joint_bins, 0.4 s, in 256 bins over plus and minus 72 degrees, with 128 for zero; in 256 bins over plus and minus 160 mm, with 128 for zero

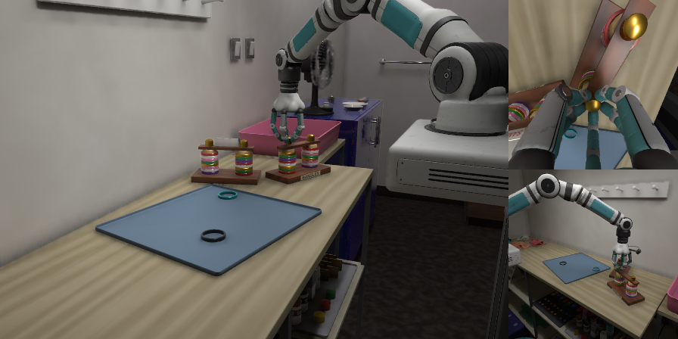R joints 37 54 66 0 60 -167, 599 -413 143, 0 0 -100, -64 77 0, 22, tips 0 -19 146, 17 -6 146, 11 15 146, -12 16 146, -18 -6 145. Torso joints 741. Base. Camera 36 965 443, 43 -86 -27, -89 -45 0

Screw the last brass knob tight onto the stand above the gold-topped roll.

128 128 128 128 127 128 12 128 128 128 128 128 128 128 128 128 128 128 128 128 128 128 128 128 128 128
